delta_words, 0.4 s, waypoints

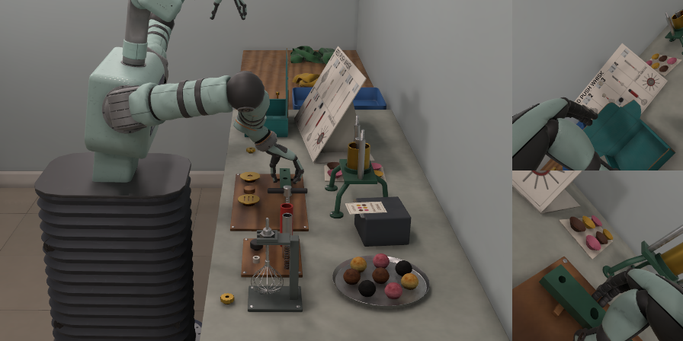R 78 807 1861, 0 100 -1, 100 0 -2, 41, tips 12 12 105, 18 66 105, 4 66 105. L -93 437 2321, 0 100 0, -100 0 1, 81, tips 13 10 103, 18 -89 104, 3 -90 105. Base. Camera 827, 0 39 92, 100 1 0

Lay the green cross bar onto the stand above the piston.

R down 1 tipaway 1 close 8t500507500i500495500m500495500 L right 0 tipaway 0 B500500500
